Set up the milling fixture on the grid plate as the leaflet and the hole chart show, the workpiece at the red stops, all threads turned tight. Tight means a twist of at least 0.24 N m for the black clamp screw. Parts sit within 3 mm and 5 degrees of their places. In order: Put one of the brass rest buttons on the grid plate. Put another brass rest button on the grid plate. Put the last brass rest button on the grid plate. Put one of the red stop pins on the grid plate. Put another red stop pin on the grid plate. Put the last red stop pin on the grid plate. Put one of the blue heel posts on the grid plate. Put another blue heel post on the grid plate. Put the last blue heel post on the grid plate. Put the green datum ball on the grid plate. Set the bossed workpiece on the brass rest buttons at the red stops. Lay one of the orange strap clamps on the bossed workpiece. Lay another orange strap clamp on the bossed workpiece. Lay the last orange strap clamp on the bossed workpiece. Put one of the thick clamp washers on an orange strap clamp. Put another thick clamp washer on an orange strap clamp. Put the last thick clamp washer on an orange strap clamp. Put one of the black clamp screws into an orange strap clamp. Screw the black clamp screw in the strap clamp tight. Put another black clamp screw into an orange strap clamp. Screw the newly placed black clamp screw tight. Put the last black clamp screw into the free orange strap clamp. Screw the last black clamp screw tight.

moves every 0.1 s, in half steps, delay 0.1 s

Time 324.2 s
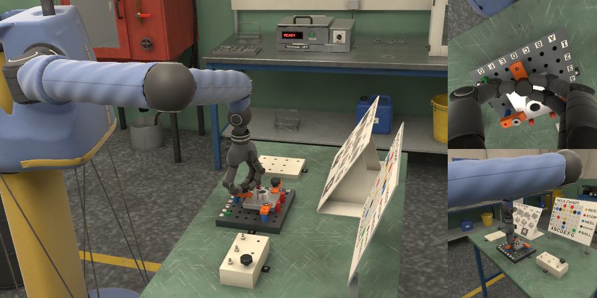C525 R494728642500600500572500570020t500478658i515520659m485520659e453605549

hold
hold
hold
hold
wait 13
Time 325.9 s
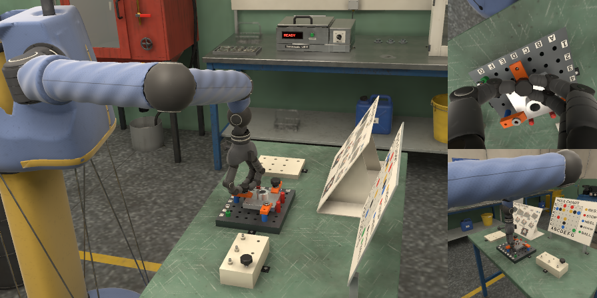C525 R494728642500600500572500570020t500478658i515520659m485520659e453604549

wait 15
Ri500491497m500488494
hold
hold
hold
hold
hold
hold
hold
hold
Rt500506498i500496499m500494498
Rt500499500i500499500m500499500e500496500
Rt500498500i500501500m500501500
Rt500498500i500503500m500503500
Rt500497500i500504500m500504500
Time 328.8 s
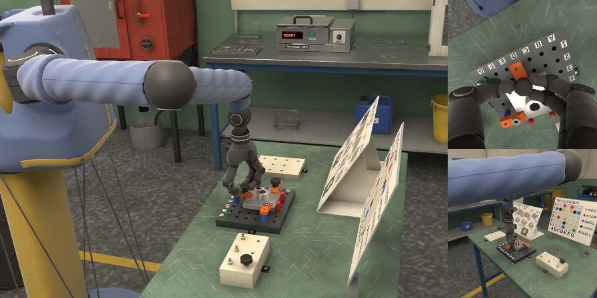C525 R494728642501600500572499569023t500476658i515521660m485521660e453603550

Rt500495500i500507500m500506500
Rt500495500i500506500m500506500
R498496502i500504500m500504500
Ri500501500m500501500
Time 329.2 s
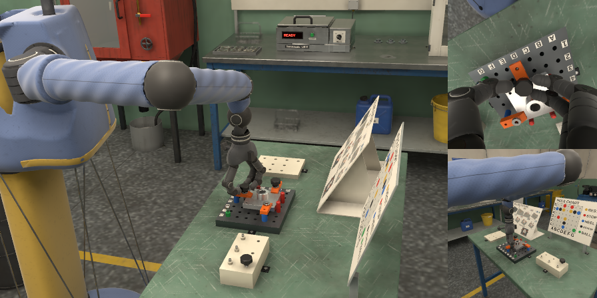C525 R494728642500600500572500569034t500471658i515528660m485527660e453604550

hold
Re500492502
Re501482504
R498490502
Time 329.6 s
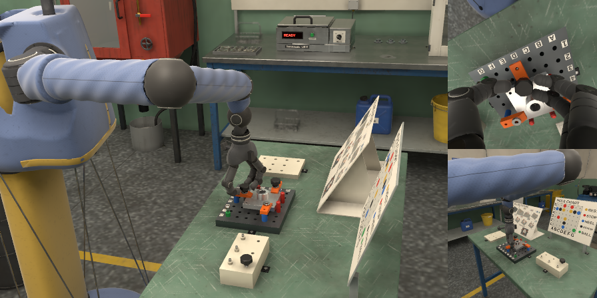C525 R494728642500600500572500569037t500469658i515529660m485529660e453603550

R498478502
R498468500500496500500e493482497
R497460496500488500500m500501500e489474492
R498462474500472500500t500499500i500502500m500502500e476474478
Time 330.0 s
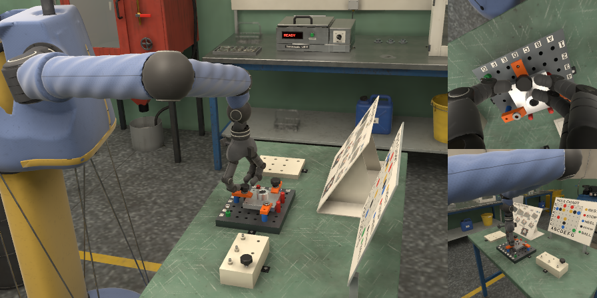C525 R494723642501600500570500571037t500469658i515529660m485528660e453598550

R497472442500450500500e458478456
R497484421500434500500t500499501i500501500e448484444
R499490417500426500500e449490447
R497496419498424500500e452492453
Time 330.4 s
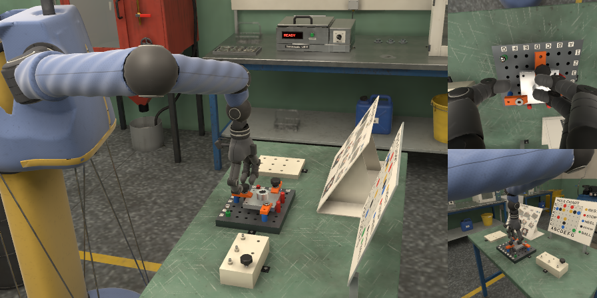C525 R494718628501600501537499593040t500468658i515531660m485530660e445592542

R498498425498426500500e454492457
R497498430498426500500e455490459
R499496431498424500500e457492462
R497496432498424500500e458494464
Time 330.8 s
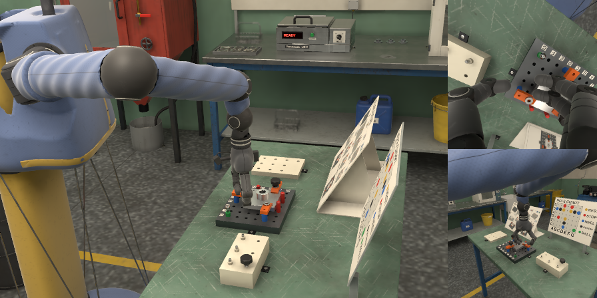C525 R494718610500600501473499596040t500468659i515531660m485530660e432590531

R497496432498424500500e458492466
R497498432498426500500e461494470
R497498434498424500500e463494474
R498496436500424498500e464492477
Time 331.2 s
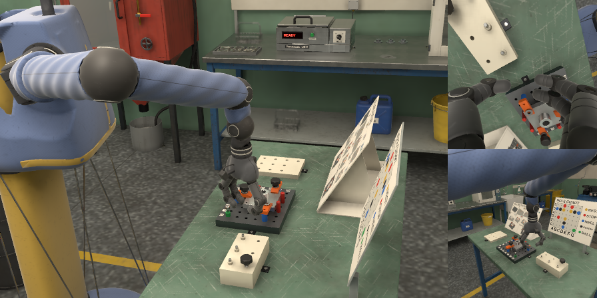C525 R494718594499600501425499566040t500468659i515531660m485530660e423588524

R497496434500426498500
R497496432498426500500
R497498432498426500500
R497498432498424500500e469496481
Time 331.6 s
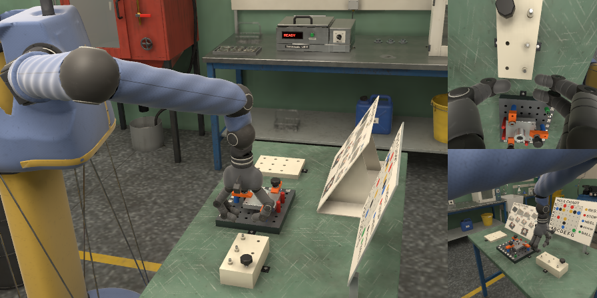C525 R493718581499600501403499522040t500468659i515531660m485530660e417586520

R496496428498424498500e469490485
R496496426498424498500e469490485
R497496421498426500500
R497502419498428500500e468520477
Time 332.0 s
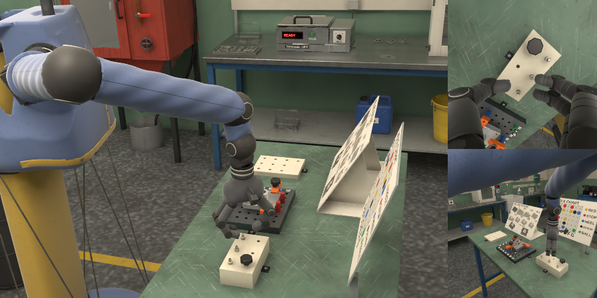C525 R493718564499600500406499466040t500468659i515531660m485530660e409584516

R497510421498432500500e464554467
R497520442498448500500e473568470
R497528472500470498500e485558480
R499522494498488498500e496538490
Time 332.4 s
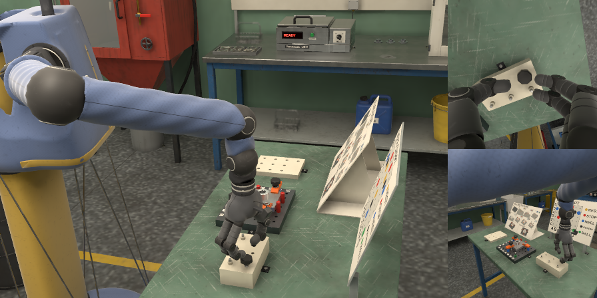C525 R493722549499600500430499429040t500468659i515531660m485530660e402592510

R496506503498496500500
hold
hold
hold
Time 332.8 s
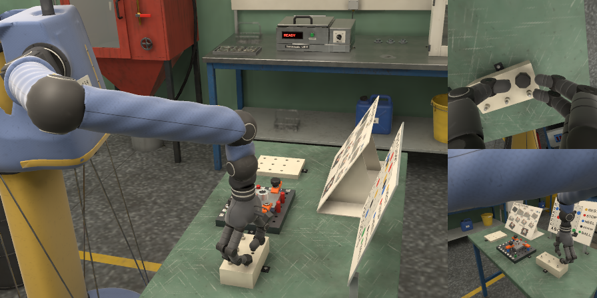C525 R493724549499600499432499426040t500468659i515531660m485530660e401597509

hold
R500498502
hold
hold
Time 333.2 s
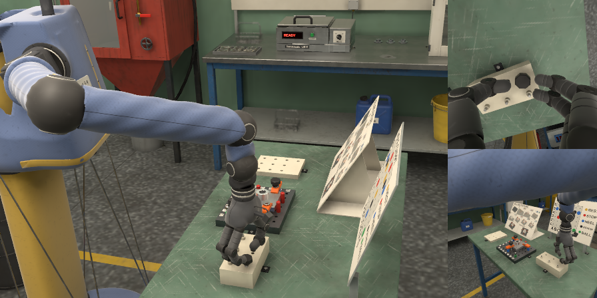C525 R493725549499600500432499426040t500468659i515531660m485530660e401597509

hold
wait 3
R498506502500498498500
R498516502500494498500
R496520503500496498500
